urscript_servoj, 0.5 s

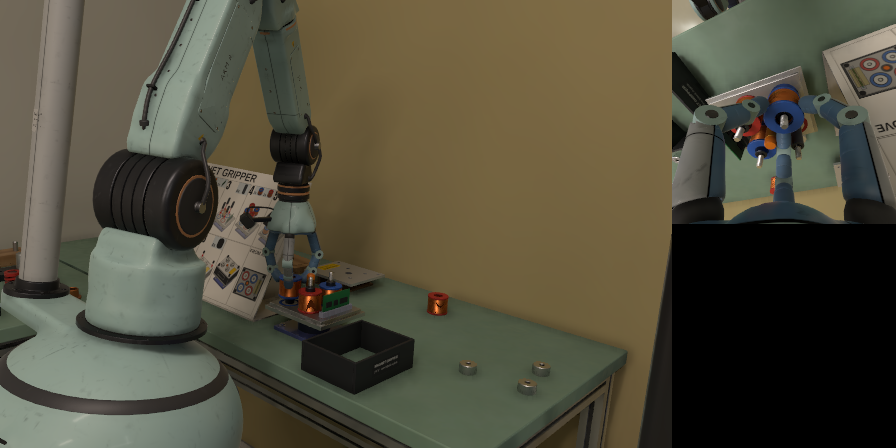R joints -20 16 127 -6 30 -15, 335 130 105, -1 0 -100, 76 65 -1, 38, tips 0 -27 146, 23 13 147, -24 14 146. Torso joints 268. Base. Camera -478 -728 472, 72 66 -22, 68 -73 5
servoj([-0.3526, 0.2789, 2.2186, -0.1005, 0.5174, -0.2678])
rq_move(187)
set_thumb([0.000, -0.027, 0.146])
set_index([0.023, 0.013, 0.147])
set_middle([-0.024, 0.014, 0.146])
set_torso([0.268])
set_base([0.000, 0.000, 0.0000])

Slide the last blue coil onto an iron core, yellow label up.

servoj([-0.3539, 0.3102, 2.2273, -0.1216, 0.4724, -0.2458])
rq_move(211)
set_thumb([0.000, -0.025, 0.145])
set_index([0.021, 0.012, 0.146])
set_middle([-0.022, 0.013, 0.145])
